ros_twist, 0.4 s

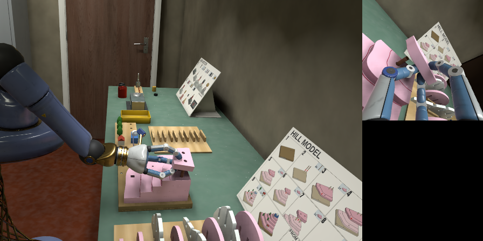R 584 -317 148, 99 -8 -12, -3 -92 38, 16, tips 0 -15 143, 20 10 146, -10 1 142. Base. Camera 389 -1132 617, 22 90 -36, 98 -20 9

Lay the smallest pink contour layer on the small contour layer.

twist: {linear: {x: 0.000, y: -0.001, z: -0.014}, angular: {x: 0.03, y: 0.01, z: -0.02}}
gripper: {position: 0.001}
thumb: {thumb_x: 0.000, thumb_y: 0.000, thumb_z: 0.000}
index: {index_x: 0.000, index_y: 0.000, index_z: 0.000}
middle: {middle_x: 0.000, middle_y: 0.000, middle_z: 0.000}
cmd_vel: {linear: {x: 0.000, y: 0.000}, angular: {z: 0.000}}
